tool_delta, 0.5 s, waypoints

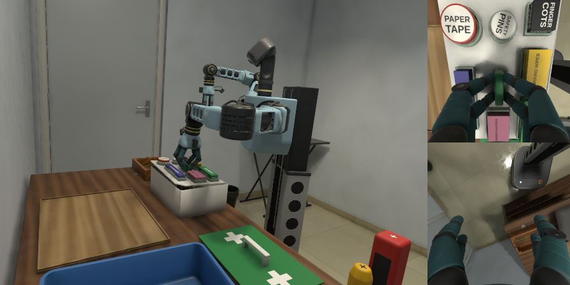R -30 112 1557, 0 100 0, 10 0 -99, 112, tips 19 -66 131, 19 66 131, -19 66 131, -19 -66 131. L -86 299 1022, -12 99 11, 86 5 51, 7, tips 19 13 130, 19 -11 131, -19 -11 131, -19 13 131. Base. Camera 439, 2 19 98, 100 -8 0

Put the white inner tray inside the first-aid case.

R500500500 L493507505500500500493t500482491i500530481m500531480r500468481 B500500500
